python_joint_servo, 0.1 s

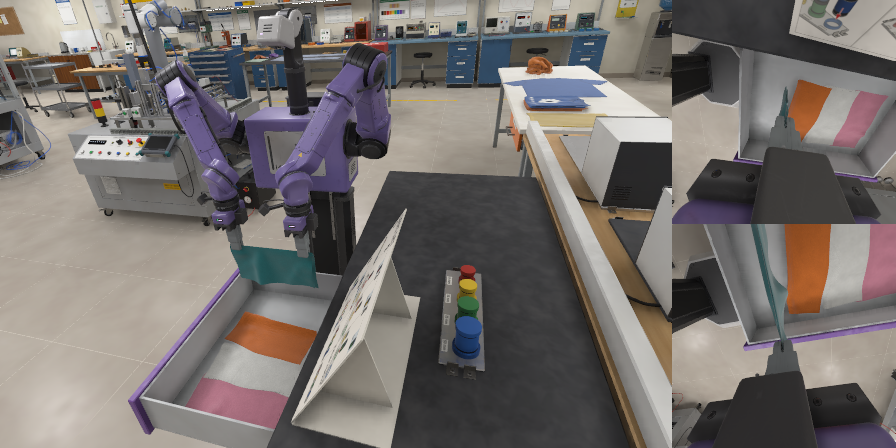R joints 144 9 35 111 -21 -56 -24, 436 -80 918, -1 0 -100, 100 0 -1, 2. L joints 151 6 24 115 -11 -50 140, 437 123 918, 0 0 -100, 100 0 0, 2. Torso joints 697. Base. Camera 1247 491 1502, -82 -27 -50, -28 96 -7
right.servo_j([2.517, 0.161, 0.603, 1.940, -0.361, -0.978, -0.423])
right.gripper.move(0.002)
left.servo_j([2.639, 0.099, 0.422, 2.004, -0.186, -0.876, 2.449])
left.gripper.move(0.002)
torso.move(0.697)
base.move(0.000, 0.000, 0.000)

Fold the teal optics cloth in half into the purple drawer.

right.servo_j([2.430, 0.131, 0.577, 1.867, -0.397, -0.940, -0.450])
right.gripper.move(0.000)
left.servo_j([2.536, 0.081, 0.406, 1.928, -0.230, -0.840, 2.438])
left.gripper.move(0.000)
